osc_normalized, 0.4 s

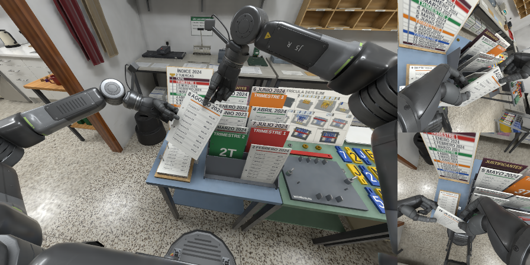R 463 43 354, -51 48 -71, 75 -15 -64, 0, tips 15 39 124, 23 53 125, 5 53 124, -10 43 56, -22 42 51. L 446 143 294, -38 -90 -24, -81 20 55, 11, tips 15 -32 125, 24 -57 126, 6 -59 126, -10 -40 66, -21 -39 60. Base. Head 8 45. Camera 74 13 601, 70 10 -71, 14 -99 0

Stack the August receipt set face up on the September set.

[0.000, 0.000, 0.000, 0.000, 0.000, 0.000, 1.00, -0.003, 0.007, 0.002, 0.000, 0.000, 0.000, 0.000, 0.000, 0.000, 0.000, 0.000, 0.000, 0.000, 0.000, 0.000, -0.002, -0.005, -0.002, 0.000, 0.000, 0.000, 0.99, 0.001, -0.029, 0.000, 0.001, 0.023, -0.005, 0.000, 0.032, -0.003, 0.000, 0.000, 0.000, 0.000, 0.000, 0.000, 0.000, 0.000, 0.000, 0.000, 0.000]
